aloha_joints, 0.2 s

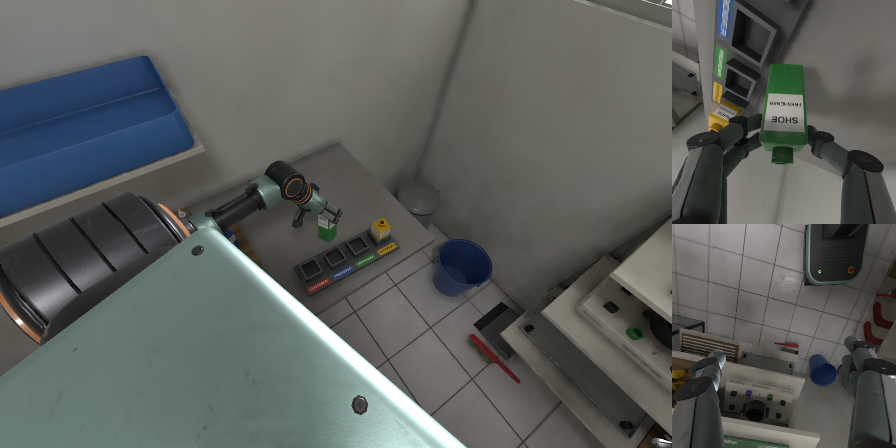R joints -6 77 124 76 -92 -57, 374 -403 315, 0 0 -100, 0 100 0, 126, tips 0 -75 146, 12 74 147, -12 74 147. L joints -9 40 101 44 -63 -76, 482 397 140, 44 -12 -89, -10 98 -18, 39, tips 0 28 145, 12 -28 146, -12 -28 146. Torso joints 872. Base. Head 40 55. Camera 108 46 823, 44 37 -82, 64 -77 0
[-0.152, 0.703, 1.756, 0.772, -1.091, -1.327, 0.31, 0.000, 0.028, 0.145, 0.012, -0.028, 0.146, -0.012, -0.028, 0.146, -0.109, 1.345, 2.160, 1.324, -1.605, -0.998, 1.00, 0.000, -0.075, 0.146, 0.012, 0.074, 0.147, -0.012, 0.074, 0.147, 0.872, 0.000, 0.000, 0.000, 0.696, 0.961]

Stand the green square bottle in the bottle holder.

[-0.173, 0.585, 1.814, 0.710, -0.990, -1.619, 0.19, 0.000, 0.011, 0.140, 0.012, -0.014, 0.142, -0.012, -0.014, 0.142, -0.109, 1.346, 2.160, 1.325, -1.603, -0.998, 1.00, 0.000, -0.075, 0.146, 0.012, 0.074, 0.147, -0.012, 0.074, 0.147, 0.872, 0.000, 0.000, 0.000, 0.694, 0.961]
